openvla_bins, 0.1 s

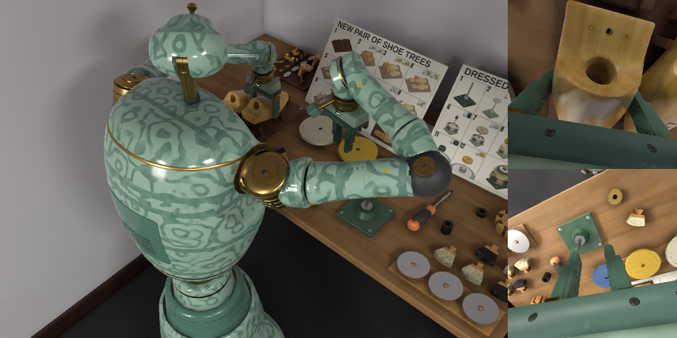R 219 -64 1269, 6 71 70, -57 -55 61, 30. L 37 -202 1712, 7 71 70, -71 -46 53, 89. Base. Camera 1982, -6 -71 -71

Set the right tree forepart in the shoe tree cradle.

128 128 128 128 128 128 69 128 130 129 128 128 128 184 128 128 128
